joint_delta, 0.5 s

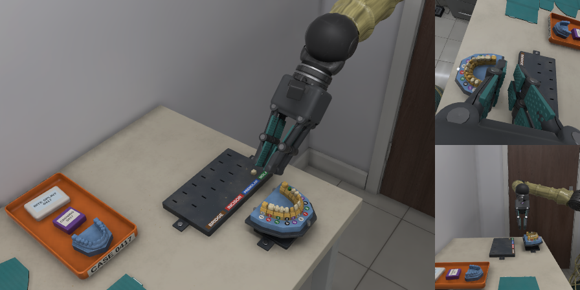R joints 135 72 53 130 -83 -44 9, 642 -232 116, 46 49 -74, 73 -69 0, 15. Torso joints 444. Base. Camera 687 355 635, 6 -77 -63, -100 -3 -6

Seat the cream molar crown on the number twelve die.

R459543480428578507294500 B500500500
